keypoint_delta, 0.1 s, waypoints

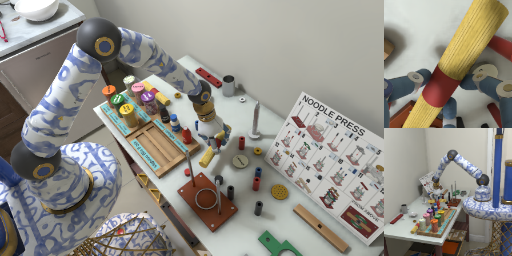R 8 810 580, 18 98 -11, 82 -21 -53, 35, tips 0 -31 146, 18 13 143, -19 14 144. Base. Camera 878, -8 77 64, 99 10 0

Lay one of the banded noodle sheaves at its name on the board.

R463439503511497494495504526t500516495i490492496m511490495 B499500500
